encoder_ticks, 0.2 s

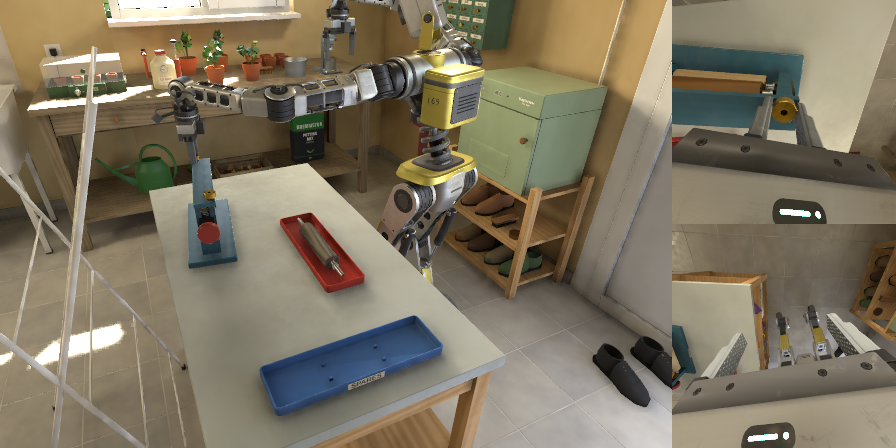R joints 126 3 -100 67 -54 97 -117, 436 31 412, 0 0 -100, 0 -100 0, 110. L joints 63 76 -48 45 75 -96 22, 357 686 193, 0 0 -100, 84 -55 0, 30. Torso joints 430. Base. Camera -907 1183 720, 66 -56 -51, -65 -76 0
3480,2077,906,2810,1434,3149,721,110,2761,2915,1501,2557,2899,953,2302,30,430,0,0,2048

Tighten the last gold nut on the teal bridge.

3480,2077,906,2809,1434,3149,721,110,2764,2913,1502,2554,2895,952,2085,0,429,0,0,2048
